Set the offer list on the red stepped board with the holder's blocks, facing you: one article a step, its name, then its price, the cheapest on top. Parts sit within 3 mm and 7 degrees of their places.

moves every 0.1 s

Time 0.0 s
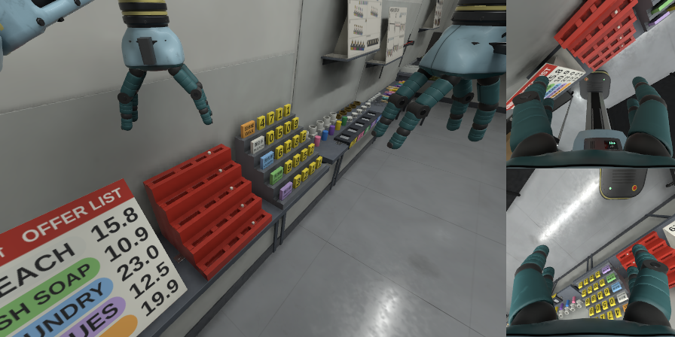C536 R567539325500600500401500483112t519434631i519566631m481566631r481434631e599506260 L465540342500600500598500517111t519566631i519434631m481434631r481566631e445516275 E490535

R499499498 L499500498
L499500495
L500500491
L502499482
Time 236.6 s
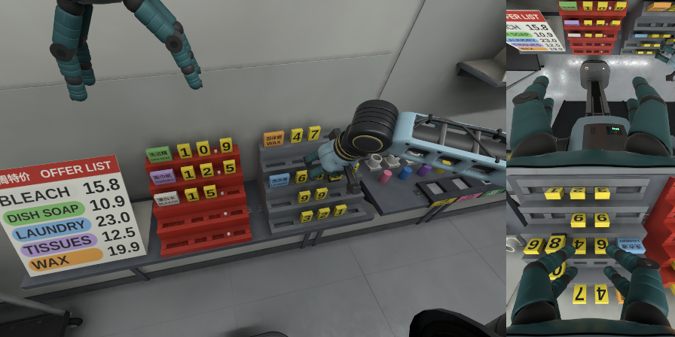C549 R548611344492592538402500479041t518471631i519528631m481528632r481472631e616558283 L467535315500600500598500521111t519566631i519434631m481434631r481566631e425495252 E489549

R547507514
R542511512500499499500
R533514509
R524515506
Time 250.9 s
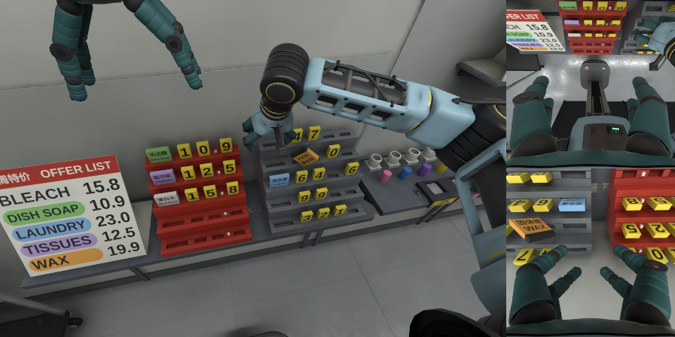C549 R508594352492592539402500480062t518461631i519539631m481523630r481477630e584555309 L467535315500600500598500521111t519566631i519434631m481434631r481566631e425495252 E489549

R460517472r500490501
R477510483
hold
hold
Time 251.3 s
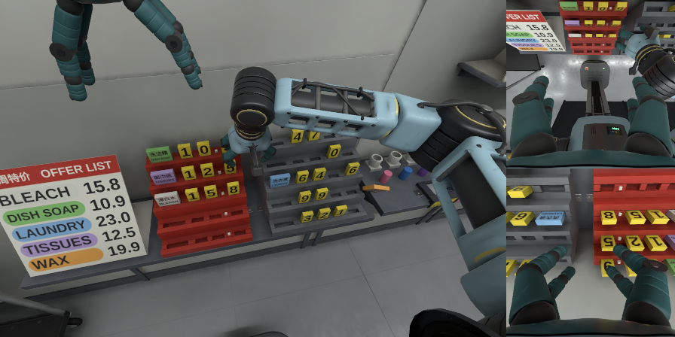C549 R498598345493592539402501480062t518461631i519539631m481532631r481468631e577557312 L467535315500600500598500521111t519566631i519434631m481434631r481566631e426495252 E489549

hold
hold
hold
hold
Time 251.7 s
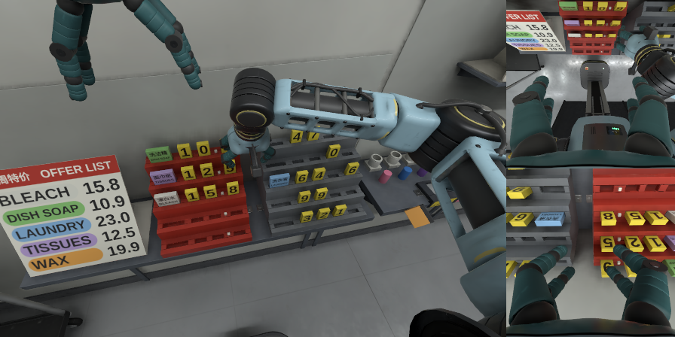C549 R498598345492592538402500480062t518461631i519539631m481532631r481467631e577557312 L467535315500600500598500521111t519566631i519434631m481434631r481566631e425495252 E489549

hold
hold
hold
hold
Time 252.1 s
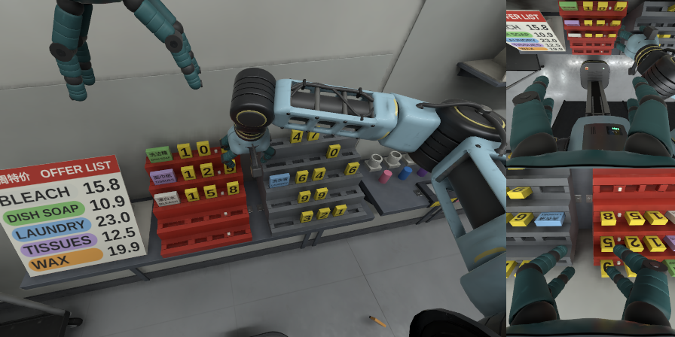C549 R498598345492592538402500480062t518461631i519539631m481532631r481467631e577557312 L467535315500600500598500521111t519566631i519434631m481434631r481566631e425495252 E489549

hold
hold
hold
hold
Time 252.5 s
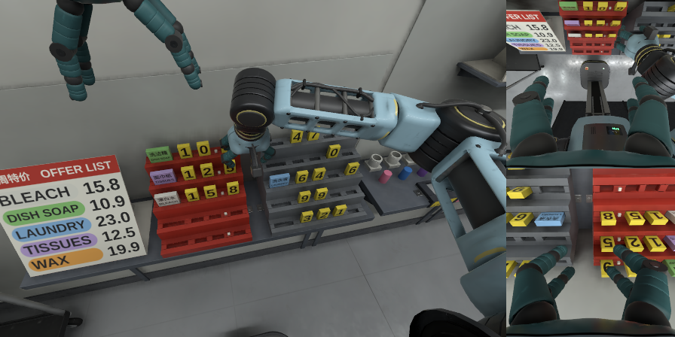C549 R498598345492592538402500480062t518461631i519539631m481532631r481467631e577557312 L467535315500600500598500521111t519566631i519434631m481434631r481566631e426495252 E489549

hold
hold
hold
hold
